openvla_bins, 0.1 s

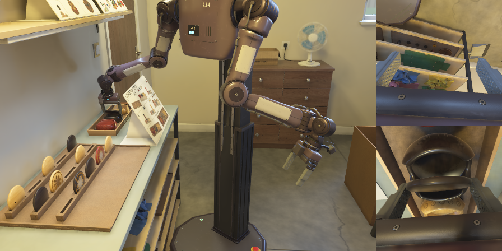R -449 -85 1930, 5 73 68, -100 -1 9, 86. L 390 183 1213, -43 86 28, 12 37 -92, 110. Base. Camera 696, -2 -93 -37

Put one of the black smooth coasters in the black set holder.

128 135 132 128 128 128 178 128 128 128 128 128 128 255 128 128 128
